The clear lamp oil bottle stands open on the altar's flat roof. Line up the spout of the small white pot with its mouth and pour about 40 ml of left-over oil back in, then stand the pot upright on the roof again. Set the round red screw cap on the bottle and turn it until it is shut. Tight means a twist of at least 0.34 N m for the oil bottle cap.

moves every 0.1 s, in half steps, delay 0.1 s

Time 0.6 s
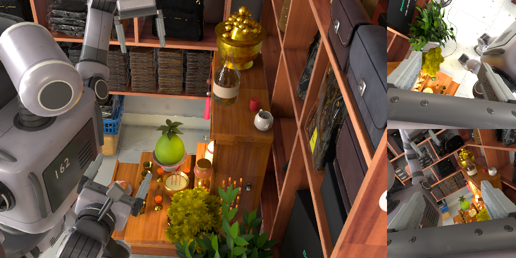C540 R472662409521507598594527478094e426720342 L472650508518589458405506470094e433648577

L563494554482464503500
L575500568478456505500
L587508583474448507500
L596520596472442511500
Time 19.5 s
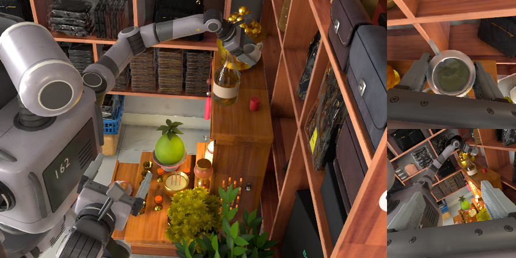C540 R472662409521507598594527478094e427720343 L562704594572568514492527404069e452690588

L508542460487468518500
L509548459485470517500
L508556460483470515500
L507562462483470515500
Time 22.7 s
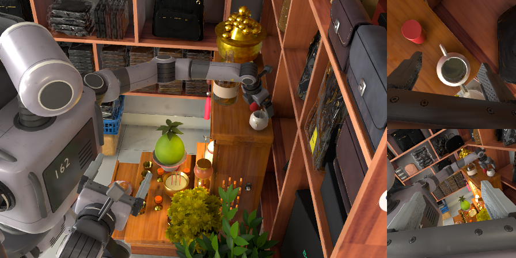C540 R472662409520507598594527478094e427720343 L572748578536589529561501421094e481705570

L491482549511466490500
L490492553511466490495
L491504551511466490500
L490514550510466492500
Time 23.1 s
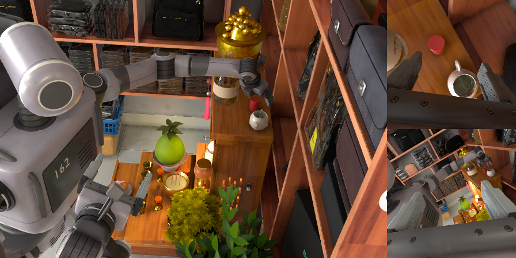C540 R472662409521507598594527478094e427720343 L571744587533584542577502436094e481703570

L490524546510472492500
L492528540507478493495
L494524529505484496500
L495514516502490497495
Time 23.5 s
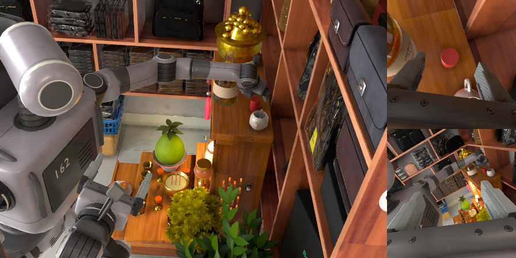C540 R472662409521507598594527478094e427720343 L569749597528579554589500455084e481704570

L497506508
L498502503500500500495
hold
L501500498500500500495
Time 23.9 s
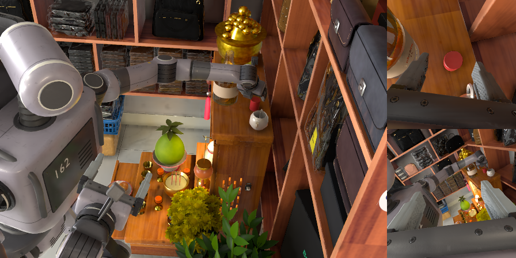C540 R472662409521507598594527478094e427720342 L568750599526579555590500457074e481705569

hold
L500500500500500500497
L500500500
hold
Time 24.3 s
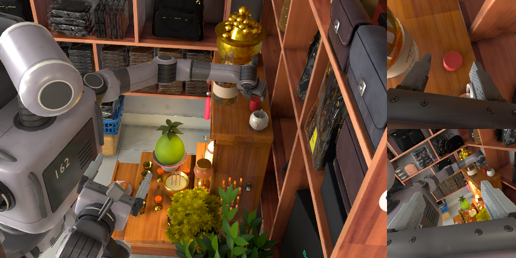C540 R472662409521507598594527478094e427720342 L568750598526579555590500457066e481705569

hold
hold
hold
L501506503
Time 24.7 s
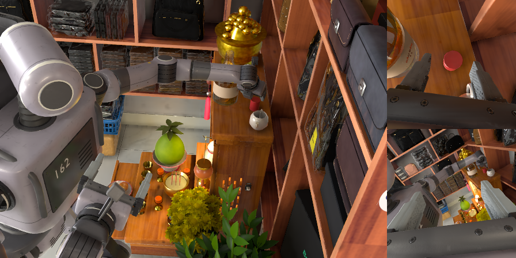C540 R472662409521507598594527478094e427720342 L568750599526579555590500457066e481705569

L503516507
L507532511
L509544515
L510548518
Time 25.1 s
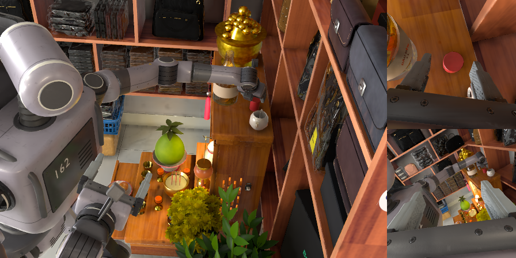C540 R472662409521507598594527478094e427720342 L569755600526579555590500457066e482706568

L507546519502500501460
L508534514500500500460
L506520509501500498460
L504508505
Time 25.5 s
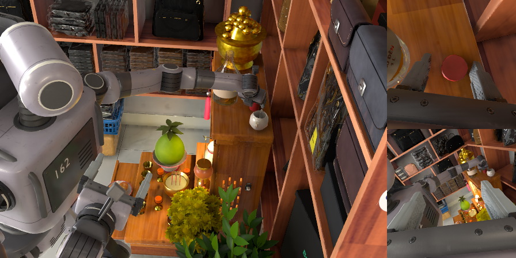C540 R472662409521507598594527478094e427720342 L571763603526579556590500457066e486710563

L499504502500500500462
hold
L499502502
hold
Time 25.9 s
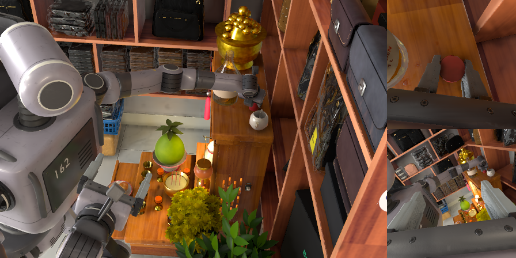C540 R472662409521507598594527478094e427720342 L571764604527579555590499457037e486710563

hold
hold
hold
hold
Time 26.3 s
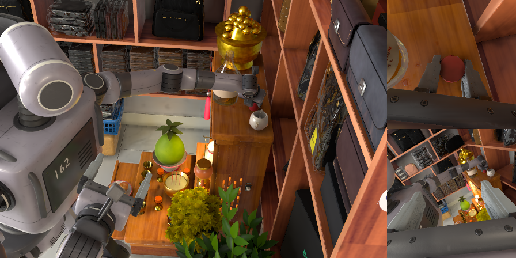C540 R472662409521507598594527478094e427720342 L571764604527579555590499457037e486710563

L499494502
L499482502
L500460500
L501442498500498500500
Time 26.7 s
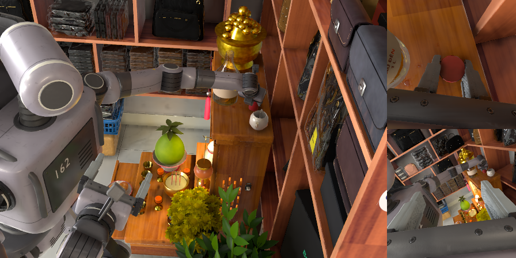C540 R472662409521507598594527478094e427720343 L571761604526579556591500457037e486709563

L497420501500494500500
L494404501500490500500
L487396501500488500500
L481392500500486500500
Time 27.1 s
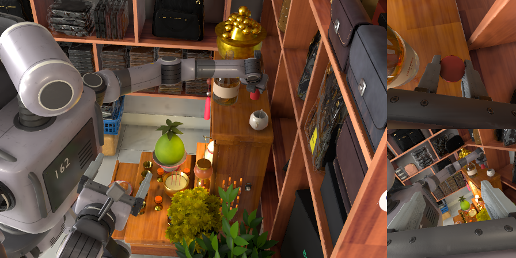C540 R472662409520507598594527478094e427720343 L571744604524579557592500462037e485704565

L471394501500484500500
L461396502500482500500
L451400502500480500500
L442404502500478500500
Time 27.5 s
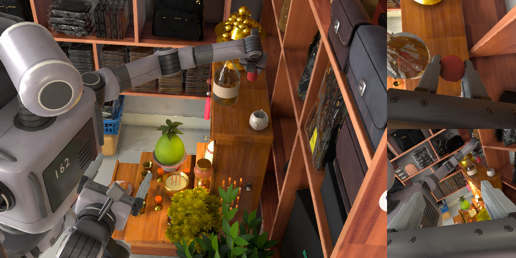C540 R472662409520507598594527478094e427720343 L564722604517579559596500472037e484696567

L433414501502476501500
L429426500502474501500e477472521
L431448501500476500500
L438468501499478502500
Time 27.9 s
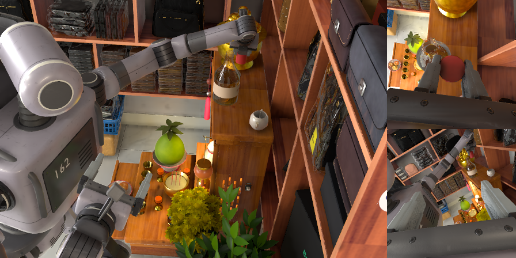C540 R472662409520507598594527478094e427720343 L550704605507578562599499489037e480691572

L455486500499484502500
L472496499499488502500
hold
L496502500500498500500
